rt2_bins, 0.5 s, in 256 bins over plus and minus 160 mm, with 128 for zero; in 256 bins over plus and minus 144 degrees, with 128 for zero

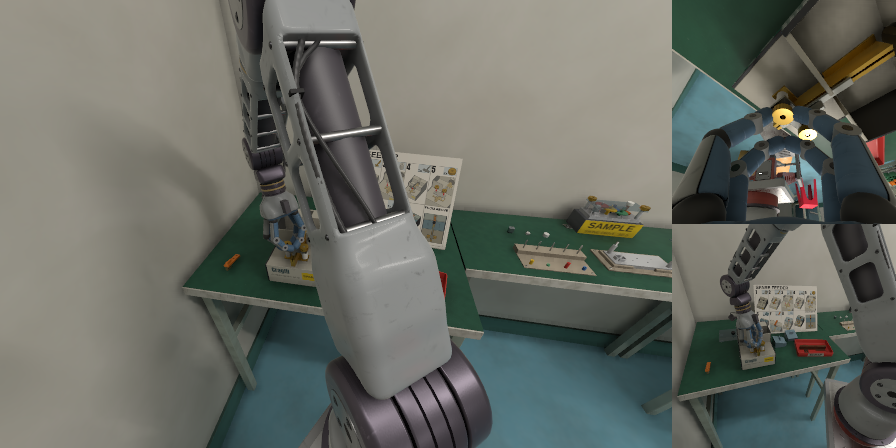R 701 -202 927, -28 6 -96, -20 -98 0, 18, tips 18 -18 146, 18 16 146, -18 7 142, -18 -6 142. Base. Head -50 37. Camera 270 123 1388, 51 -62 -60, -77 -64 0

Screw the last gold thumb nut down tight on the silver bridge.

0 137 136 127 128 128 75 249 128 128 128 128 128 128 128 128 128 128 128 128 128 128 128 128 128
